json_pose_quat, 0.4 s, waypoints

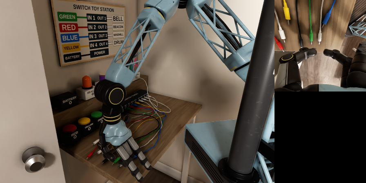R 194 486 41, -3 -4 -100, -69 -72 5, 19, tips 0 -22 158, 30 122 159, 0 20 160, -30 125 157. Base. Camera -346 504 528, 92 -17 -35, -18 -98 0
{"arm": {"position": [0.194, 0.486, 0.041], "rotation": [0.024, 0.927, -0.373, -0.009], "gripper": 0.019, "thumb": [0.000, -0.022, 0.158], "index": [0.030, 0.122, 0.159], "middle": [0.000, 0.020, 0.160], "ring": [-0.030, 0.125, 0.157]}, "base": [0.000, 0.000, 0.000]}

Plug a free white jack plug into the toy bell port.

{"arm": {"position": [0.195, 0.483, 0.008], "rotation": [0.025, 0.952, -0.305, -0.008], "index": [0.030, 0.125, 0.157], "middle": [0.000, 0.019, 0.160]}}
